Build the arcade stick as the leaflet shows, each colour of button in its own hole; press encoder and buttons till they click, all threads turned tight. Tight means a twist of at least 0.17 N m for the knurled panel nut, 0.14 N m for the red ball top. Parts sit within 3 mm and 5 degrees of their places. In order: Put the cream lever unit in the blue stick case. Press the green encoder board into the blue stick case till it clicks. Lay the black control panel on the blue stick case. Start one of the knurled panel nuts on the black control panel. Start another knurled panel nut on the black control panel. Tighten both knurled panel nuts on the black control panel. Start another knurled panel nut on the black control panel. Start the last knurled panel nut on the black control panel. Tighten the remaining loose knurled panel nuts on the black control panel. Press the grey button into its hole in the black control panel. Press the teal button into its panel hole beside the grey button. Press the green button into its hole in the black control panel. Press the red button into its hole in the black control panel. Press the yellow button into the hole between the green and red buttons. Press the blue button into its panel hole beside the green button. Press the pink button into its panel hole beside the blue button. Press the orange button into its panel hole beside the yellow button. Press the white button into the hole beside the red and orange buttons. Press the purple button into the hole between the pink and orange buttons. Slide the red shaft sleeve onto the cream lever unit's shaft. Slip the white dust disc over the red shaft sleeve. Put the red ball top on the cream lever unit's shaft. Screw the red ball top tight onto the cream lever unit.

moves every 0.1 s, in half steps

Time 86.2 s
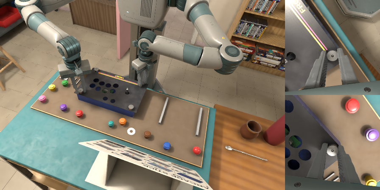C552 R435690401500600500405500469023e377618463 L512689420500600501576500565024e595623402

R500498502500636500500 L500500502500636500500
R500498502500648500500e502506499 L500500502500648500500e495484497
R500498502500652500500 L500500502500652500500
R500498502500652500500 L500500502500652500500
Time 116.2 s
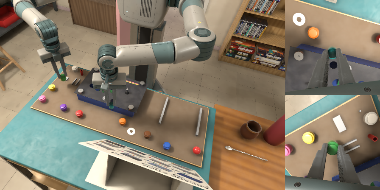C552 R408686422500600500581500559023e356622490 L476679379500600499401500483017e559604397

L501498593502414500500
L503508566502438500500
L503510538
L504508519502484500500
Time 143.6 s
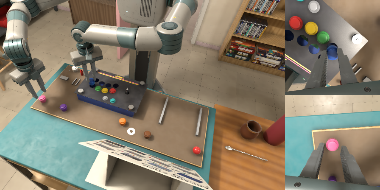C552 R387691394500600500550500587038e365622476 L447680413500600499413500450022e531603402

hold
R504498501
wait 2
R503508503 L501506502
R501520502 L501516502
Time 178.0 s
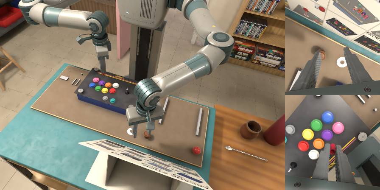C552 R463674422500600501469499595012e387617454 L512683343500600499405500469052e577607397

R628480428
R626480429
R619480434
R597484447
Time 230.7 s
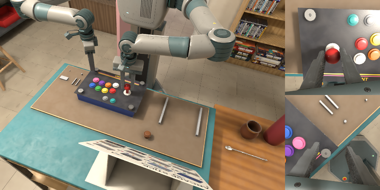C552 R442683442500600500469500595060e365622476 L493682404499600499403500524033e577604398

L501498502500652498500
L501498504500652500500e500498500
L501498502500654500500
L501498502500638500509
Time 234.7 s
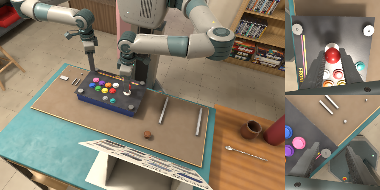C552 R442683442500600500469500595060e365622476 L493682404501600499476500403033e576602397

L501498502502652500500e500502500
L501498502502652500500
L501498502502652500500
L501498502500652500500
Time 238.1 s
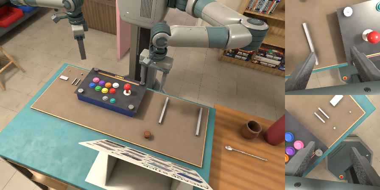C552 R432666445500600500469500595080e358611485 L521665395499600500408500539080e606596406

R501498502
hold
hold
hold
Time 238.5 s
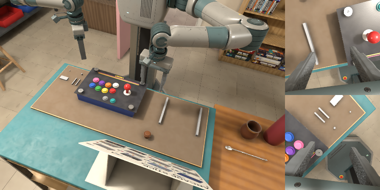C552 R432666446500600500469500595080e358611485 L521665395500600500408500539080e606596406

done
